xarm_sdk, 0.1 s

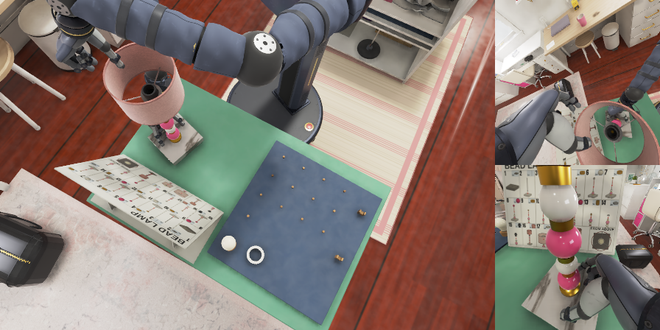R 550 41 42, -14 57 -81, 97 23 0, 59, tips 16 -3 124, 15 98 125, 6 43 75, -10 41 66, -22 39 59. L 602 26 478, -18 22 -96, -64 72 29, 62, tips 15 -8 125, 23 -85 126, 6 -85 125, -10 -40 62, -21 -39 56. Base. Camera 602 554 1081, -18 -24 -95, -80 60 0
right.set_servo_cartesian([549.9, 40.6, 42.3, -179.9, -35.8, 103.4])
right.set_gripper_position(519)
right.move_thumb(16.4, -3.1, 124.3)
right.move_index(15.3, 97.5, 125.4)
right.move_middle(6.2, 43.4, 74.6)
right.move_ring(-9.8, 40.7, 66.2)
right.move_little(-21.6, 39.2, 59.2)
left.set_servo_cartesian([601.5, 26.3, 477.7, 163.4, 0.4, -138.5])
left.set_gripper_position(549)
left.move_thumb(15.1, -8.0, 124.9)
left.move_index(23.5, -84.6, 125.8)
left.move_middle(6.1, -85.4, 125.2)
left.move_ring(-9.9, -40.0, 62.1)
left.move_little(-21.3, -38.9, 56.0)
base.move(0.0, 0.0, 0.0)

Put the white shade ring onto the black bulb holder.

right.set_servo_cartesian([549.1, 38.6, 29.9, -180.1, -35.0, 103.5])
right.set_gripper_position(387)
right.move_thumb(5.4, 7.4, 125.3)
right.move_index(13.9, 91.5, 126.9)
right.move_middle(6.2, 43.4, 74.7)
right.move_ring(-9.8, 40.7, 66.4)
right.move_little(-21.4, 39.2, 59.2)
left.set_servo_cartesian([598.1, 88.7, 483.9, 165.6, 0.0, -134.7])
left.set_gripper_position(575)
left.move_thumb(15.2, -6.3, 124.8)
left.move_index(23.4, -86.2, 125.7)
left.move_middle(6.1, -86.9, 125.1)
left.move_ring(-9.9, -40.2, 63.6)
left.move_little(-21.3, -38.8, 57.5)
